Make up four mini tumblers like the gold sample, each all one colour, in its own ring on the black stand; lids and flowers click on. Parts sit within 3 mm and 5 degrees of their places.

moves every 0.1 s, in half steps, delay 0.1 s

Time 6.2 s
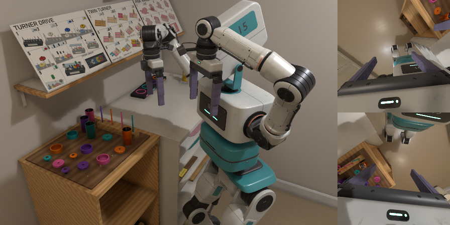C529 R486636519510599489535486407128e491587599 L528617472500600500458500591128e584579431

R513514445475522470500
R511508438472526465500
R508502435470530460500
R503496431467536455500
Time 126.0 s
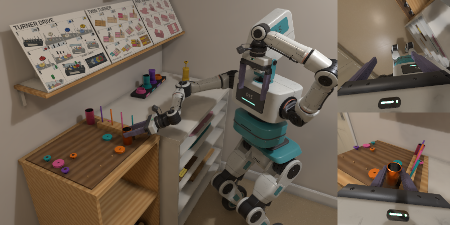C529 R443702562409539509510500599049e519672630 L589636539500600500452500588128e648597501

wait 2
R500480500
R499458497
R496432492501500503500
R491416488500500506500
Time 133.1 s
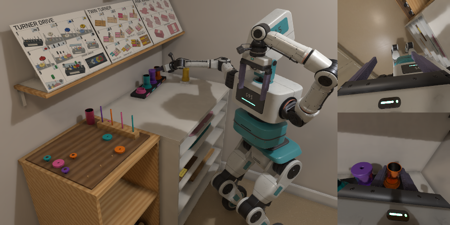C529 R474698782432539562567500574068e593668726 L589636539500600500452500588128e648597501

hold
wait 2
R509486493
R519468481
R530452468
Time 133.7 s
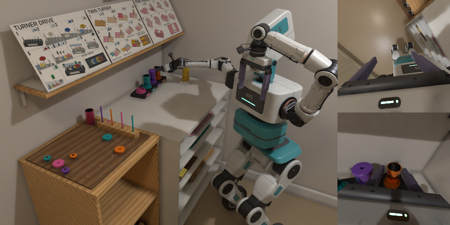C529 R475696781432539562567500574068e596667726 L589636539500600500452500588128e648597501

R537444456e541494498
R533446435501498503500
R525458418503496503500
R510474404503494503500e522504497
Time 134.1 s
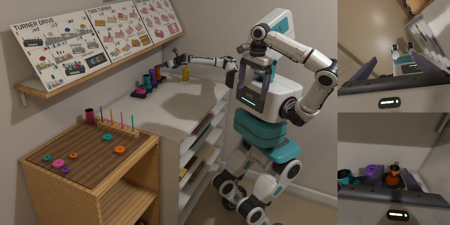C529 R482684769430538561566500575068e605665725 L589636539500600500452500588128e648597501

R499486396501492503500e504508499
R489498392501490503500e489508500
R484506390502490501500e478504503
R479508391500488500500e467498503
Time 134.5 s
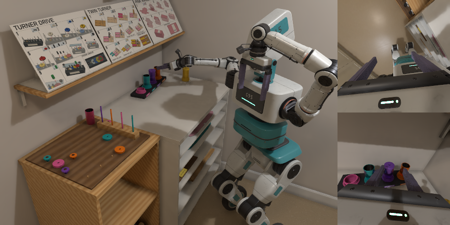C529 R482682746426535557561500579068e604667725 L589636539500600500452500588128e648597501

R477510392500488500500e465498504
R478512393500488500500e454500503
R478512393498488499500e450498504
R478514393499486497500e441498498
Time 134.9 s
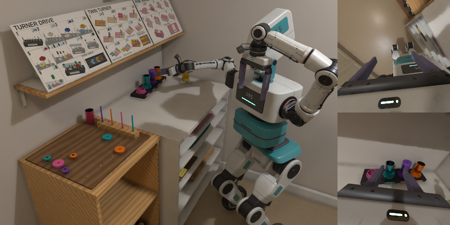C529 R478684722421535551554500584068e594666726 L589636539500600500452500588128e648598502

R478512393499486497500e436496496
R478512393499486497500e429496492
R481512392497486497500
R481510392497486497500
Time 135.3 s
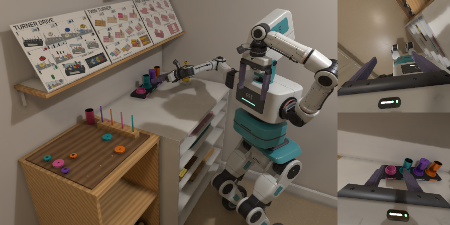C529 R473687698417537542545500589068e578665724 L589636539500600500452500588128e648597501

R483512392499486497500
R485510391499484497500
R487510392499484496500
R487510392498484495500
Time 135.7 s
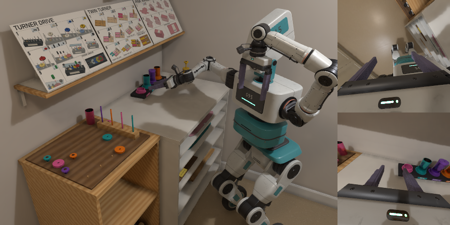C529 R470689674414539532535500594068e560663718 L589636539500600500452500588128e648597501

R488510390497484497500
R492508391499486497500
R494506390501486498500
R494506390499484497500e431492437 Le499500502
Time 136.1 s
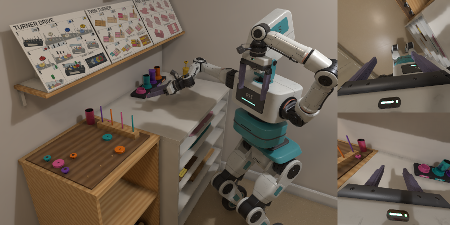C529 R468691649412542522524500597068e542663706 L589636539500600500452500588128e648597501

R494506390499484497500
R496504391500486500500
R498508391500486500500
R499506389500484500500
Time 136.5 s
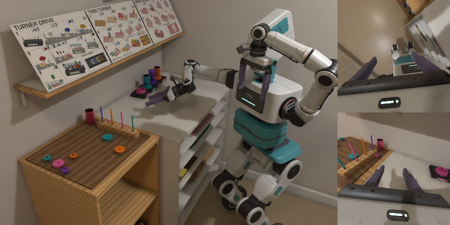C529 R467692625410543512513500599068e529662689 L589636539500600500452500588128e648597501

R499504389499484502500
R496504391499486502500
R494506390499486502500e469498419
R492506391499486504500e475498419
